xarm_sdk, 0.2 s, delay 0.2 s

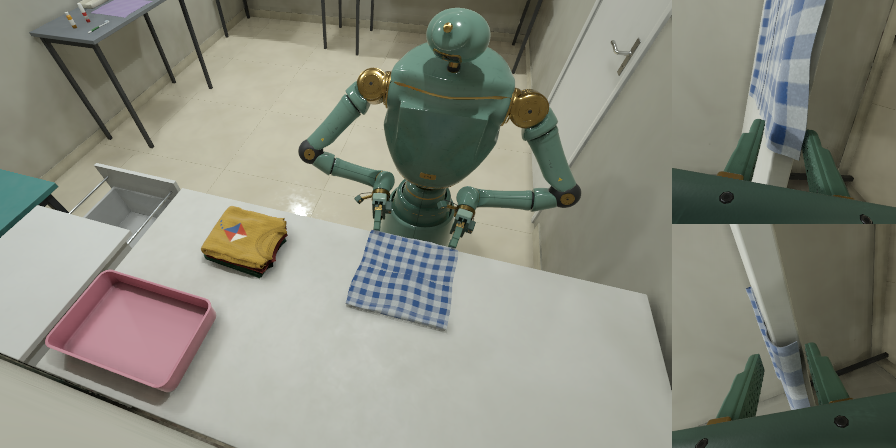R 417 -128 -3, 97 15 -21, -21 2 -98, 42. L 411 132 -4, 97 -14 -20, -20 1 -98, 38. Base. Camera 1157 1 964, -59 -22 -78, -31 95 -3
right.set_servo_cartesian([417.2, -127.6, -2.5, -102.1, 2.8, -81.7])
right.set_gripper_position(324)
left.set_servo_cartesian([411.0, 132.3, -3.7, -101.8, -1.1, -97.8])
left.set_gripper_position(295)
base.move(0.0, 0.0, 0.0)

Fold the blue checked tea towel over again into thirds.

right.set_servo_cartesian([415.7, -127.6, 6.2, -102.1, 2.8, -81.7])
right.set_gripper_position(216)
left.set_servo_cartesian([409.6, 132.2, 3.8, -102.3, -1.0, -97.8])
left.set_gripper_position(210)
base.move(0.1, 0.0, 0.0)
